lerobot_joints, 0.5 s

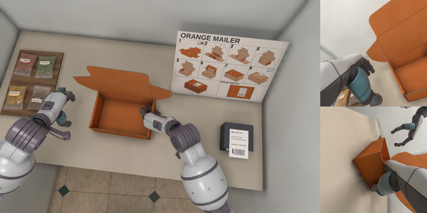R joints 55 33 -32 96 61 -57 -70, 815 -134 917, 63 0 -78, 5 100 4, 4, tips 20 62 151, 30 86 153, 6 88 154. L joints 59 32 -28 114 22 -96 40, 750 201 1035, 10 0 -100, -99 -12 -10, 77, tips 21 -10 153, 30 -106 155, 5 -107 155. Torso joints 497. Base. Camera 533 -183 1895, 31 4 -95, 12 -99 0
{"right_j1.pos": 55.3, "right_j2.pos": 33.0, "right_j3.pos": -32.3, "right_j4.pos": 96.4, "right_j5.pos": 61.4, "right_j6.pos": -57.3, "right_j7.pos": -70.2, "right_grip.pos": 4, "right_thumb_x.pos": 20.1, "right_thumb_y.pos": 62.1, "right_thumb_z.pos": 151.0, "right_index_x.pos": 30.0, "right_index_y.pos": 86.2, "right_index_z.pos": 153.4, "right_middle_x.pos": 5.8, "right_middle_y.pos": 87.6, "right_middle_z.pos": 153.7, "left_j1.pos": 59.0, "left_j2.pos": 31.9, "left_j3.pos": -27.8, "left_j4.pos": 114.1, "left_j5.pos": 22.2, "left_j6.pos": -96.1, "left_j7.pos": 40.4, "left_grip.pos": 65, "left_thumb_x.pos": 21.4, "left_thumb_y.pos": -9.7, "left_thumb_z.pos": 153.4, "left_index_x.pos": 29.6, "left_index_y.pos": -106.5, "left_index_z.pos": 154.8, "left_middle_x.pos": 5.4, "left_middle_y.pos": -107.2, "left_middle_z.pos": 154.6, "t1.pos": 496.9, "forward.pos": 0.0, "left.pos": 0.0, "turn_left.pos": 0.0}

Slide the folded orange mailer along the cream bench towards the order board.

{"right_j1.pos": 55.5, "right_j2.pos": 33.1, "right_j3.pos": -32.2, "right_j4.pos": 96.8, "right_j5.pos": 61.3, "right_j6.pos": -57.6, "right_j7.pos": -69.8, "right_grip.pos": 4, "right_thumb_x.pos": 20.1, "right_thumb_y.pos": 61.1, "right_thumb_z.pos": 151.0, "right_index_x.pos": 30.0, "right_index_y.pos": 87.3, "right_index_z.pos": 153.4, "right_middle_x.pos": 5.8, "right_middle_y.pos": 88.1, "right_middle_z.pos": 154.2, "left_j1.pos": 60.4, "left_j2.pos": 32.8, "left_j3.pos": -26.6, "left_j4.pos": 107.8, "left_j5.pos": 24.2, "left_j6.pos": -91.9, "left_j7.pos": 37.0, "left_grip.pos": 58, "left_thumb_x.pos": 21.9, "left_thumb_y.pos": -18.3, "left_thumb_z.pos": 153.0, "left_index_x.pos": 29.6, "left_index_y.pos": -100.7, "left_index_z.pos": 154.3, "left_middle_x.pos": 5.4, "left_middle_y.pos": -103.8, "left_middle_z.pos": 154.1, "t1.pos": 496.7, "forward.pos": 0.0, "left.pos": 0.0, "turn_left.pos": 0.0}
